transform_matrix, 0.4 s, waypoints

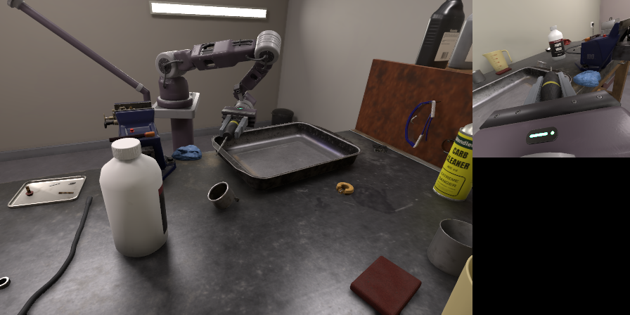R 333 195 963, 95 -29 -10, -29 -96 0, 35. Camera 1059 171 1256, -89 6 -46, 5 100 3
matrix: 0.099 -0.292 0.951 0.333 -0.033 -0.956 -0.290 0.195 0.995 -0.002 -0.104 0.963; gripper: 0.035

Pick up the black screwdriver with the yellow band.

matrix: 0.089 -0.319 0.944 0.333 -0.045 -0.948 -0.316 0.192 0.995 -0.015 -0.099 0.978; gripper: 0.025
